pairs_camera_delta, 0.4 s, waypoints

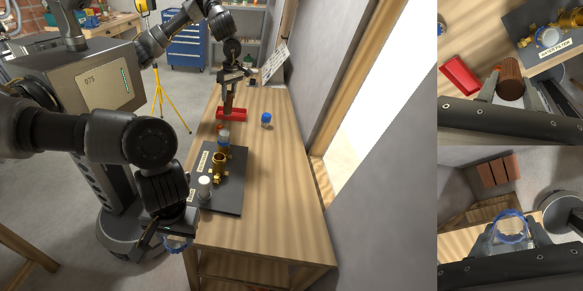R -100 221 464, -3 75 66, -99 -13 10, 58. L 45 -218 885, -3 75 66, -78 39 -49, 41. Base. Camera 692, 4 -75 -66

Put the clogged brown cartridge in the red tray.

R: position x=+0 y=-1 z=+0 grip=-11 | L: position x=+26 y=-102 z=+116 rotation rx=+0.2 ry=+0.0 rz=+0.0 grip=-6 | base forward=+0 left=+0 turn_left=+0.0
